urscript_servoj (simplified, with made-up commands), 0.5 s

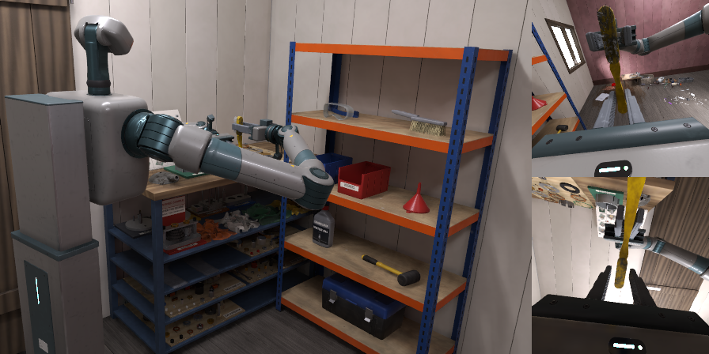R joints 59 53 -54 110 -38 33 -62, 607 -88 1174, 19 98 0, -98 19 0, 42. L joints 73 30 -79 89 -34 45 -75, 606 -91 1061, -19 -96 -20, -98 19 0, 22. Torso joints 709. Base. Camera -747 -1135 1470, 79 54 -28, 57 -82 4
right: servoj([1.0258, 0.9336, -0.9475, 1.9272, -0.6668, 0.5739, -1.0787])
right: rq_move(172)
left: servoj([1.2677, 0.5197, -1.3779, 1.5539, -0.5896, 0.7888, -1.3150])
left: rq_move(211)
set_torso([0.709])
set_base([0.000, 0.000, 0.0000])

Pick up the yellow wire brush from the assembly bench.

right: servoj([1.0254, 0.9337, -0.9483, 1.9295, -0.6674, 0.5715, -1.0771])
right: rq_move(254)
left: servoj([1.2670, 0.5214, -1.3772, 1.5549, -0.5891, 0.7896, -1.3155])
left: rq_move(254)
set_base([0.000, 0.000, 0.0008])
